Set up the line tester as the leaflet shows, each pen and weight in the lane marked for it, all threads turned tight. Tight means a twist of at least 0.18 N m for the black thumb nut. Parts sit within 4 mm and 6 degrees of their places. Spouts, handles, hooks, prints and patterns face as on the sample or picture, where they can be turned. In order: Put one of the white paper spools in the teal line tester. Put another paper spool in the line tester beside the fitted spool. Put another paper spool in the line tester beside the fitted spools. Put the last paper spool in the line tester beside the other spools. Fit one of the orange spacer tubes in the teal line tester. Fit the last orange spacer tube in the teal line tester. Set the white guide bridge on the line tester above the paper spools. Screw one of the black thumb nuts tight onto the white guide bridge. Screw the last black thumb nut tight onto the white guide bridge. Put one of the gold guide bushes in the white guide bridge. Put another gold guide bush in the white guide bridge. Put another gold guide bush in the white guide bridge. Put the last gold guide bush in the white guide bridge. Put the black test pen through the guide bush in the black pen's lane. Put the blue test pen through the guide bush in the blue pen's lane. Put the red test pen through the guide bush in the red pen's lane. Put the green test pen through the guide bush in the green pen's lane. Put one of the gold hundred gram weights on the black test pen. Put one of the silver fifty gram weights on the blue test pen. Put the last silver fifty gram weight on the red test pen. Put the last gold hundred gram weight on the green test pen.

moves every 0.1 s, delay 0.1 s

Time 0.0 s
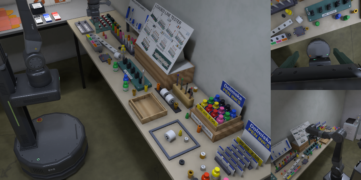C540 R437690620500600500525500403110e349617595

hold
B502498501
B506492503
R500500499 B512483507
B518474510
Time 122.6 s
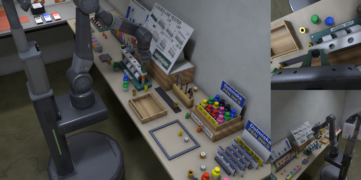C540 R508736573500600500483500598025e440619553

R501500500500555499500
R501500499500556499500
R501500499500556500500
R500500499500556500500
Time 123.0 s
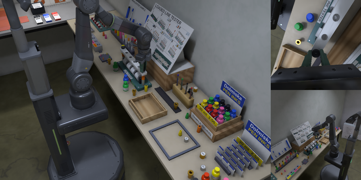C540 R508736573500600500559500581025e440619553

R500500499500556500500
R500500499499556500500
R500500498499556500500
R500500498500556500500
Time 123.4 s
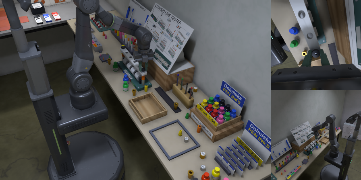C540 R509736573500600500599500512025e440619553

R500500498500556500500
R499500498499556500500
R499500498500556500500
R499500499500556500500
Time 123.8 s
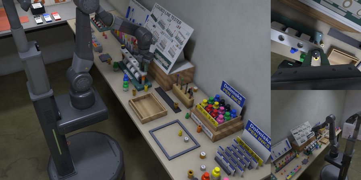C540 R509736573500600500576500435025e440619553

R499500499500556500500
R499500499500556500500
R499500499500555501500
R499500499500555500500
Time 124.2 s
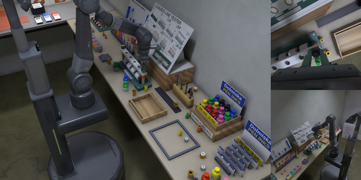C540 R509736573500600500503500400025e440619553

R499500499500556500500
R499500500500556500500
R499500500500556500500
R499500500500555500500
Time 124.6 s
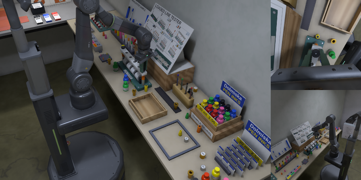C540 R509736573500600500429500430025e440619553

R499500500500555500500
R499500500500556500500
R499500500500556500500
R499500500500556500500
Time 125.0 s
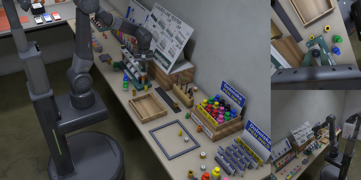C540 R509736573500600500400500504025e440619553

R500500500500555500500
R500500500500552500500
R500500500500533500500
R500500500500512500500
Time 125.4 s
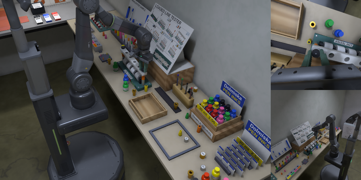C540 R508736573500600500431500572025e440619553

hold
hold
R500500500500500500510
R500500500500500500508
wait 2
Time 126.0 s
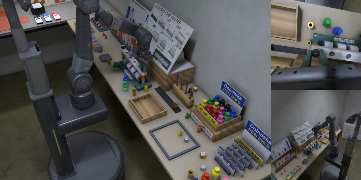C540 R508736573500600500434500575028e440619553

R500499500500496500500
R500499500500477500500
R499500500500457500500
R499500500500448500500
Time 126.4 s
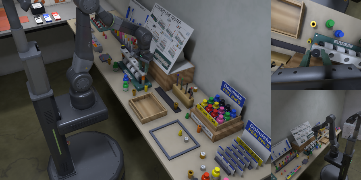C540 R509736573500600500419500558033e440619553

R499499500500446500500
R500499500500445500500
R500500499500445500500
R500500499500445500500
